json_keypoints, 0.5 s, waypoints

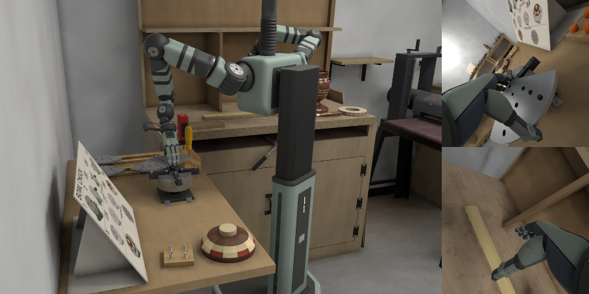R 416 -343 326, 0 -2 -100, 99 -17 1, 81, tips 13 -10 103, 18 89 104, 3 90 105, -11 90 102. L 189 429 108, -10 6 -99, 85 -52 -12, 81, tips 14 19 98, 19 -98 99, 4 -98 101, -10 -93 101. Base. Camera -915 1402 654, 62 -72 -32, -75 -66 1
{"right": {"points": [415.7, -340.8, 446.2, 366.6, -334.3, 325.9, 465.8, -351.1, 326.6], "thumb": [12.5, -10.4, 103.3], "index": [17.7, 89.0, 104.3], "middle": [3.3, 89.6, 105.3], "ring": [-10.5, 89.9, 102.2]}, "left": {"points": [201.0, 421.2, 227.4, 231.8, 402.9, 102.3, 146.5, 455.0, 114.2], "thumb": [13.8, 19.3, 98.3], "index": [18.9, -97.7, 99.0], "middle": [4.0, -97.5, 101.2], "ring": [-10.3, -92.6, 101.0]}, "base": [0.0, 0.0, 0.000]}

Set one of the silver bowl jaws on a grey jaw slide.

{"right": {"points": [415.8, -341.8, 445.8, 366.7, -335.4, 325.5, 465.9, -352.2, 326.2]}, "left": {"points": [201.1, 421.7, 230.5, 232.3, 403.1, 105.6, 147.0, 455.2, 117.0], "thumb": [9.4, 12.6, 100.3], "index": [17.5, -79.0, 104.2], "middle": [3.5, -87.7, 103.1], "ring": [-8.5, -85.8, 102.8]}, "base": [0.1, -0.1, 0.000]}
